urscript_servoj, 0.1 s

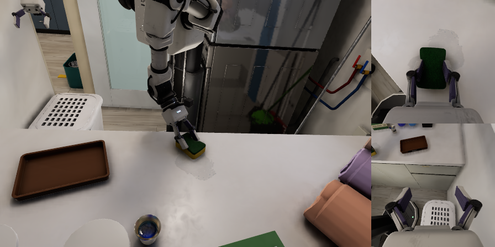R joints 156 41 120 45 -21 64, 546 -274 1182, 49 64 -60, 79 -62 -2, 96. L joints 117 16 128 -113 -58 12, 388 463 946, 2 73 -68, 100 -4 0, 46. Torso joints 759. Camera 857 804 1475, -62 -49 -62, -66 75 8
servoj([2.7268, 0.7116, 2.0868, 0.7817, -0.3658, 1.1086]) # right
rq_move(0) # right
servoj([2.0352, 0.2777, 2.2417, -1.9717, -1.0121, 0.2099]) # left
rq_move(133) # left
set_torso([0.759])

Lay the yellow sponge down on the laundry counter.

servoj([2.7259, 0.7102, 2.0861, 0.7847, -0.3673, 1.1065]) # right
servoj([2.0415, 0.2673, 2.1766, -1.9246, -0.9773, 0.1368]) # left
rq_move(135) # left
